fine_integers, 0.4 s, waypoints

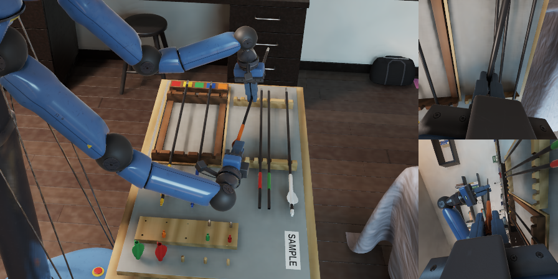R 615 56 174, 16 99 0, 0 0 -100, 16. L 647 335 176, 16 1 -99, 98 -15 15, 8. Base. Camera 626 -1285 1229, -6 79 -61, 100 9 1
61470,5598,17394,-15631,1242,-1221,1573,64718,33545,17610,23052,19856,1912,815,0,0,0

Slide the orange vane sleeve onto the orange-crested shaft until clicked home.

61411,6191,17431,-15630,1248,-1299,0,64586,32317,17460,23041,19635,1543,0,-7,5,-1
